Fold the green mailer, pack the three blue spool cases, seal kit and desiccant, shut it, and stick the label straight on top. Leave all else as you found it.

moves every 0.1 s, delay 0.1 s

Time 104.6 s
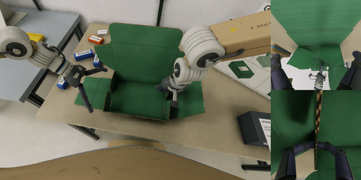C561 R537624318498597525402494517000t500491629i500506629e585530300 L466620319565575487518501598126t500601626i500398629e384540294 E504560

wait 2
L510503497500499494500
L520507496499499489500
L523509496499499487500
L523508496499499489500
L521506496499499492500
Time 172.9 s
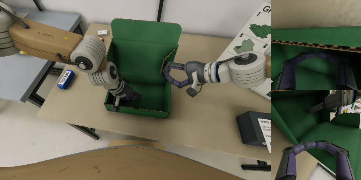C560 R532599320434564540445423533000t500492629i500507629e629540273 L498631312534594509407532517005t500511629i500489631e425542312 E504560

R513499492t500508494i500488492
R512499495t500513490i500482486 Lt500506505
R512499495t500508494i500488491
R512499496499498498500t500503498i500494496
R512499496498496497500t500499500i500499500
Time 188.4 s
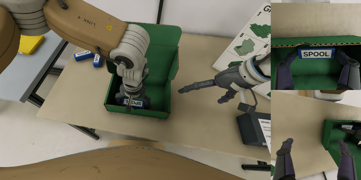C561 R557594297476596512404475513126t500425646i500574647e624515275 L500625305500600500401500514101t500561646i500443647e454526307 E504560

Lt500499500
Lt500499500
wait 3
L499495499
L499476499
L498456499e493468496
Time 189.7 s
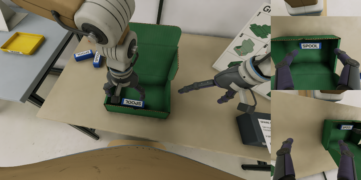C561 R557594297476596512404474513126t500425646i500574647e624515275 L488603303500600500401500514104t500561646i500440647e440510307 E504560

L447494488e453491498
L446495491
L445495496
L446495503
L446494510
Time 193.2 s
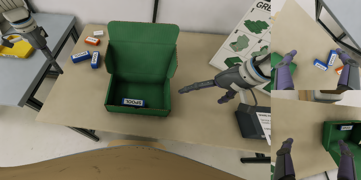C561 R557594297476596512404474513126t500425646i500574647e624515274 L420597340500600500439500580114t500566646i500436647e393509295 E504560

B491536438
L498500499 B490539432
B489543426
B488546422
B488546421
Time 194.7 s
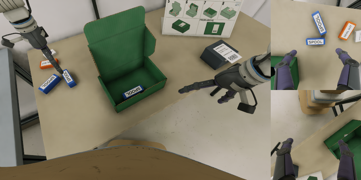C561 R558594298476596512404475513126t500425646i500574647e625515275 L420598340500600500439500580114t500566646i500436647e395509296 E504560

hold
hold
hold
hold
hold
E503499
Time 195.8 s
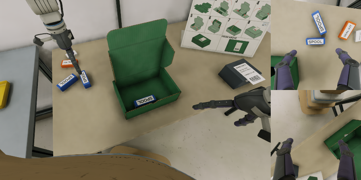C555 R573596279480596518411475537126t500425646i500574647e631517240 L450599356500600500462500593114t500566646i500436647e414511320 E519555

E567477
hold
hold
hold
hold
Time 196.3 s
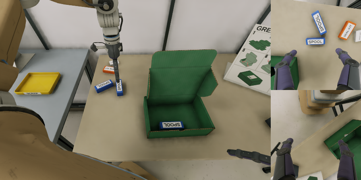C551 R582597260485596522422475557126t500425646i500574647e630518209 L481601364500600500485500599114t500566646i500436647e437512337 E532550

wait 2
L500517498
L500535498
L500541498500501500500e505529509
L500538498e503530508
L499534498
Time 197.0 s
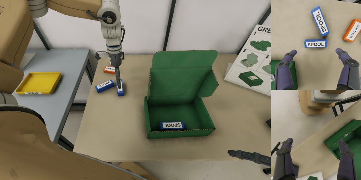C551 R582597260485596522422475557126t500425646i500574647e630518208 L481615363500600499486501599114t500566646i500436647e438523340 E532550

L499530498e504523504
L500525498e504522503
L500520499
L499510499
L499502499
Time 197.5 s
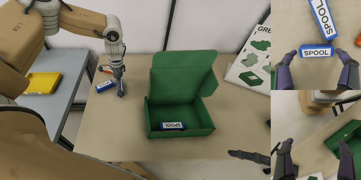C551 R582597260485596522422475557126t500425646i500574647e630518208 L481629363500600500486500599114t500566646i500436647e439532341 E532550

hold
Lt500493500i500505500
Lt500487500i500511500
Lt500488500i500511500
Lt500493500i500511500
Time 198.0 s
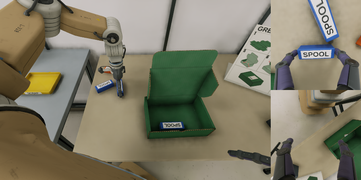C551 R582597260485596522422475557126t500425646i500574647e630518208 L481629363500600500486500599095t500556646i500444647e439532341 E532550

Lt500506500i500501500
Lt500499501i500511501
Lt500490502i500521501
Lt500483501i500528499
Lt500483501
Lt500479500i500530497
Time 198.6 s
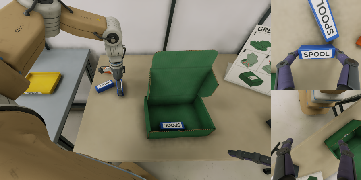C551 R582597260485596522422475557126t500425646i500574647e630518208 L481629363500600500486500599092t500556647i500448647e439532341 E532550

hold
Lt500480500
hold
L500495499
L500477499
L500457498
L500450496500499500500
L501453493500497500500
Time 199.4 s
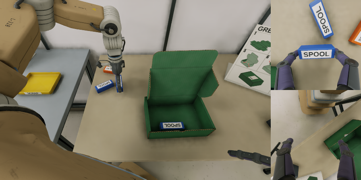C551 R582597260485596522422475557126t500425646i500574647e630518208 L481616362500600500485500599092t500556647i500448647e436525340 E532550

L503464487500493500500
L505476480500489500500e501483496
L506487474500485500500e503485496
L507494470499483500500
L508497468499482500500
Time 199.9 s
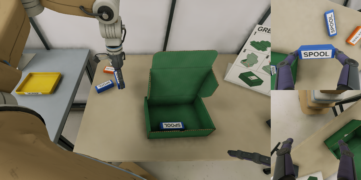C551 R582597260485596522422475557126t500425646i500574647e630518208 L483605352500600501464500593092t500556647i500448647e435517338 E532550

L508497468499482500500e508491498
L508497468499482500500
L507497467500482500500
L507497468500482500500
L507497469499482500500
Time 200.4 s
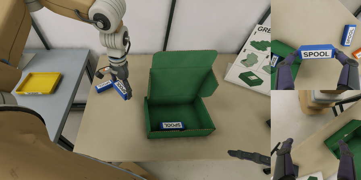C551 R582597260485596522422475557126t500425646i500574647e630518209 L488605335500600501435499576092t500556647i500448647e438514338 E532550

L509497469499482500500
L512497469499481500500
L518498471499482500500
L526498474499482500500e535497496
L536498476500482500500e544497493
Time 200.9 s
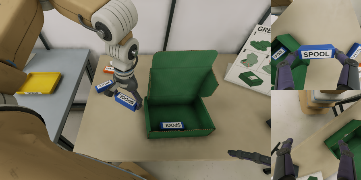C551 R582597260485596522422475557126t500425646i500574647e630518209 L497605320499600500413499550092t500556647i500448647e451513337 E532550

L543498479500482499500e545500491
L547499482500482499500e546503488
L549499485500482499500e546505485
L548499491500482499500e542506483
L548500498500482499500e539506481
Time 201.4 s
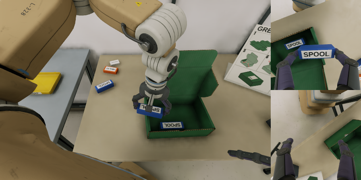C551 R582597260485596522422475557126t500425646i500574647e629518209 L521605312499600500402499519092t500556647i500448647e476515330 E532550

L544504505500484499500
L538510510500486499500
L527520512501489499500
L517529510501493499500
L507533508
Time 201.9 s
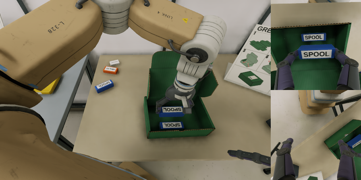C551 R581597260485596522422475557126t500425646i500574647e629518209 L540614315499600499400499495092t500556647i500448647e491523322 E532550

L500533505
L498530503
L498525501t500485500i500523498
L498513501t500495500i500508500
Lt500501500i500499500
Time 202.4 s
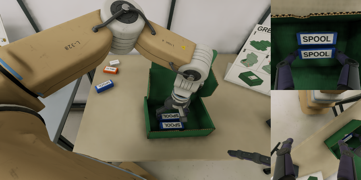C551 R581597260485596522422475557126t500425646i500574647e629518209 L540629317499600500400499495093t500557646i500448647e493533322 E532550

Lt500503500i500497500
Lt500505500i500496500
hold
Lt500502500i500497500
Lt500499500i500497500
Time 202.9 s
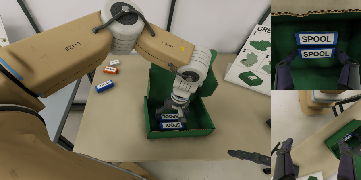C551 R581597260485596522422475557126t500425646i500574647e629518209 L540628317500600500400500495103t500562646i500442647e493533322 E532550

hold
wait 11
L498478496
L497457492
L494453488
L489459485t500504500i500494500e491467499
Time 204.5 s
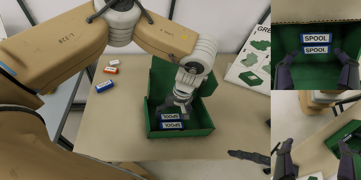C551 R581597260485596522422474557126t500425646i500574647e629518209 L539615314500600500400500495103t500561646i500441647e490525323 E532550

L477471487501499500500e485472504
L465481490501499501500e478482511
L454490495501499501500e470488517
L448496498e466486516
L446497500501499501500e465487514
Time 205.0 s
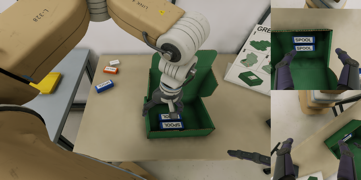C551 R581597261485596522422474557126t500425646i500574647e629518209 L521607310500600503400501494113t500565646i500435647e477514329 E532550

L445498502502497502500e466490512
L447499506502494504500
L450499512503492505500
L453499520504490505500
L456499527504488504500e467494505
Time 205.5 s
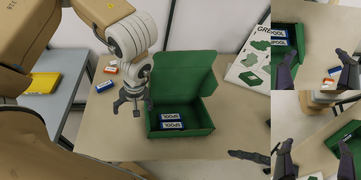C551 R582597261485596522422474557126t500425646i500574647e629518209 L494606316495600508402496482113t500565646i500435647e459511335 E532550

L463499534504489503500e467491502
L468498540505490502500e467496502
L471498542505490501500e467503503
L471498543505490501500e468505502
L471498544505491501500e471506501
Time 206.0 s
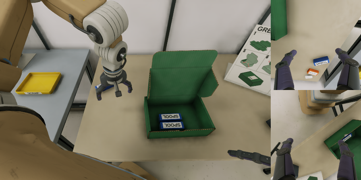C551 R582597260485596522422475557126t500425646i500574647e630518209 L477606337490599514407496463113t500565646i500435647e440510336 E532550

L472499543506491500500e474507500
L472499543506491500500e477506499
L474500542505491501500
L477506537505492501500
L482511529505494500500
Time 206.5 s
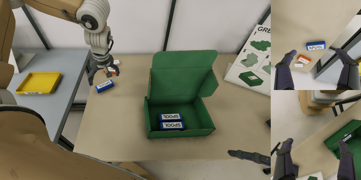C551 R582597260485596522422475557126t500425646i500574647e630518209 L463607360486597519414498448113t500565646i500435647e428514336 E532550

L490508516503497500500
hold
L500499499
L500499498501500500500
hold
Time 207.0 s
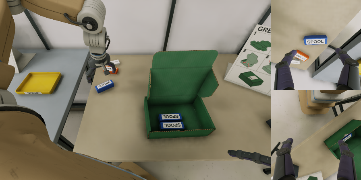C551 R582597260485596522422475557126t500425646i500574647e630518209 L461610364486597521416500446113t500565646i500435647e426516336 E532550

L500501499
L499515500
L498530502
L498534502500499500500e503529508
L498530501e500527506
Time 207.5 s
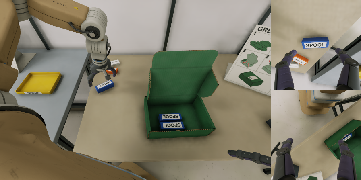C551 R582597260485596522422475557126t500425646i500574647e630518209 L460620365485597521416499445113t500565646i500435647e428523339 E532550

L498525500e499523504
L499520500e500520503
L499511499
hold
hold
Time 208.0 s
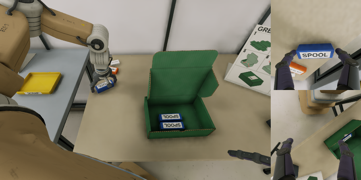C551 R582597260485596522422475557126t500425646i500574647e630518208 L460630365485597521416499445113t500565646i500435647e428531340 E532550

Lt500493500i500505500
Lt500487500i500511500
hold
Lt500493500i500510500
Lt500503500i500503500
Lt500497501i500514501
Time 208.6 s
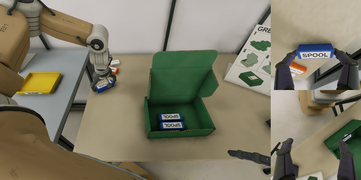C551 R582597260485596522422475557126t500425646i500574647e630518208 L460629365485597521416500445095t500556646i500444647e428531340 E532550

Lt500489501i500524500
Lt500484501i500526499
Lt500482501i500528498
Lt500478500i500528498
Lt500478499
Lt500479499
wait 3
L501498499
L502498499
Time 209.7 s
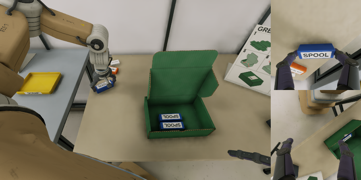C551 R582597260485596522422475557126t500425646i500574647e630518209 L460629365485597521416500445092t500555646i500447647e428531340 E532550

hold
hold
hold
L500475498
L501453497
L505446492500501500500
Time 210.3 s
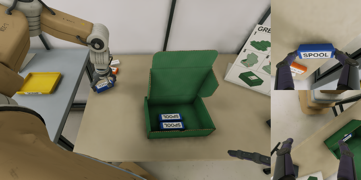C551 R582597260485596522422475557126t500425646i500574647e630518208 L460623365486597522416500445092t500555646i500447647e426526338 E532550

L509452486500502500500e505469494
L516466476499504501500e516467495
L522479467499505502500e525472497
L528489459499507502500e533481499
L531495455498508501500e539484498
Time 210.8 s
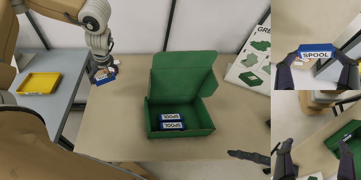C551 R582597260485596522422475557126t500425646i500574647e630519209 L468606354486596522413499451092t500555646i500447647e434513336 E532550

L533497452498508501500e546482495
L533497452498508501500e549485493
L532498452498509501500e549491491
L533498452498509501500e550494489
L534498455498509500500e548496485
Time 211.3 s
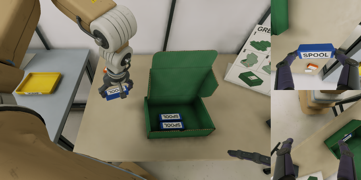C551 R582597260485596522422475557126t500425646i500574647e630518209 L485605330488597522406496465092t500555646i500447647e459506332 E532550

L536497458499510500500
L540497464500512499500
L544497472500512498500
L548497484500511497500
L550498495501509497500
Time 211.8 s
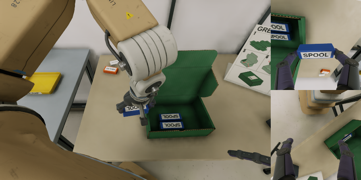C551 R582597261485596522422475557126t500425646i500574647e629518209 L507604311493597524401497484092t500555646i500447647e481505322 E532550

L551499504501507498500e526506482
L550501511501505498500e524508483
L547504516e522512486
L541510520501502498500e521520490
L528520524
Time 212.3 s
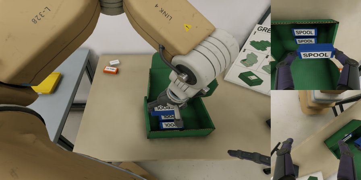C551 R581597261485596522422475557126t500425646i500574647e629518209 L534606315497597525400499493092t500555646i500447647e494512313 E532550

L515529526
L505532522
L499533518
L497530511e501530508
L497526505t500485500i500522499
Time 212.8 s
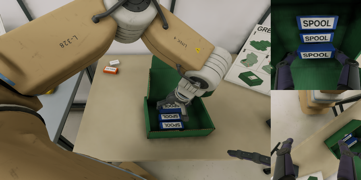C551 R581597260485596522422475557126t500425646i500574647e629518209 L541623326498597526400499494092t500555646i500447647e498526315 E532550

L497514502t500495500i500508500
L498504501t500501500i500499500
Lt500503500i500497500
Lt500505500i500495500
hold
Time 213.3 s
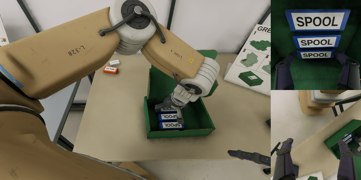C551 R581597260485596522422475557126t500425646i500574647e629518209 L540628327498596526400500494097t500558646i500444647e498530316 E532550

Li500498500
Li500499500
hold
hold
hold
hold
Lt500499500
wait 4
L497499499
hold
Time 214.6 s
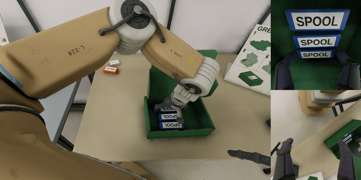C551 R581597260485596522422475557126t500425646i500574647e629518209 L540628327498597526400500495103t500560646i500441647e498530316 E532550

hold
hold
L499479495499500500500
L499461487
L498457477498500500500
L497463470497501500500
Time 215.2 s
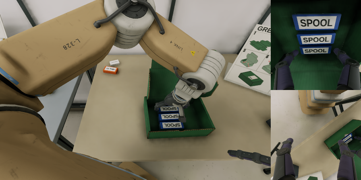C551 R581597260485596522422475557126t500425646i500574647e629518209 L540618323499597525400500495103t500560646i500441647e496522316 E532550

L490471470496501500500t500495501i500506501
L480480476497501501500t500499500i500499500e490478501
L466487486497502501500t500496500i500505500e482477507
L455494494497503501500t500501499i500498499e473483517
L449498500497504501500
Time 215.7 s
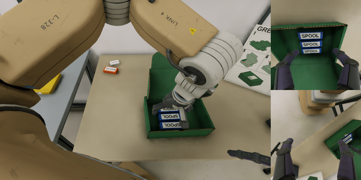C551 R581597261485596522422474557126t500425646i500574647e629518209 L530607312500598520400500498096t500557646i500444647e487510320 E532550

L447499504497504501500t500502500
L445499508497505502500i500499500
L447499512498505502500
L452499518498505501500
L456499525499505501500e450500517
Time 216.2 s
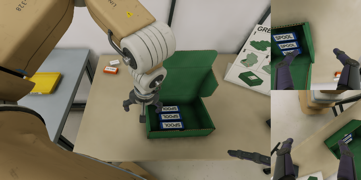C551 R582597261485596522422474557126t500425646i500574647e629518209 L503607316500599517400499507101t500559646i500441647e464509332 E532550

L465499533500504501500e453501512
L472498540501503501500e455504509
L476498545502502500500e458507506
L480498547502502500500e462511505
L481498549503502500500
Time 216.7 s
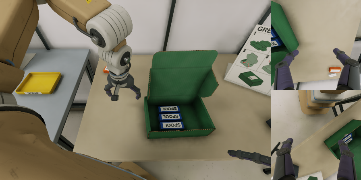C551 R582597260485596522422475557126t500425646i500574647e630518209 L487607336501599517401499513101t500559646i500441647e440512337 E532550

L480498550503502500500
L480497549503502499500
L480497548503502499500
L481497549503502500500
L481498550503502500500
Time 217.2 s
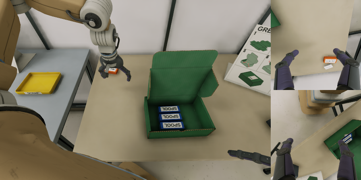C551 R582597260485596522422475557126t500425646i500574647e630518208 L477606363503598520401500517101t500559646i500441647e427517337 E532550

L482498550503502499500
L482497549504502499500e498512503
L482498547504502500500
L483501544503502500500
L487510536503502499500e510516506
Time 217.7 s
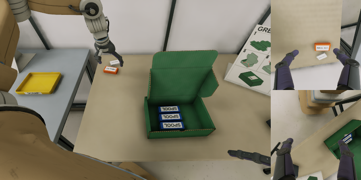C551 R582597260485596522422475557126t500425646i500574647e630518208 L467606389505597523402500521101t500559646i500441647e427522338 E532550

L491516526e510519506
L494512514
hold
hold
hold
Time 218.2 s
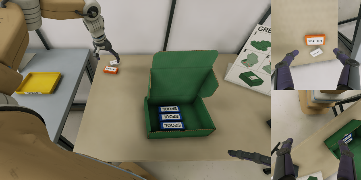C551 R582597260485596522422475557126t500425646i500574647e630518208 L463612399506597525403500522100t500559646i500441647e429526339 E532550

hold
hold
L502499498
L503498498
L502498498
hold
